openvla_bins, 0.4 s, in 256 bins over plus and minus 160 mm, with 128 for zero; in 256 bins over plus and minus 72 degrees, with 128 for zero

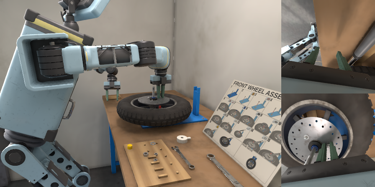R 114 14 1162, 2 97 24, 94 -9 31, 12. L -194 40 1401, 4 99 -17, 100 -3 7, 57. Base. Camera 449, -2 -97 -25

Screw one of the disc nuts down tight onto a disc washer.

128 128 128 129 148 134 0 128 128 128 128 128 128 132 128 128 128
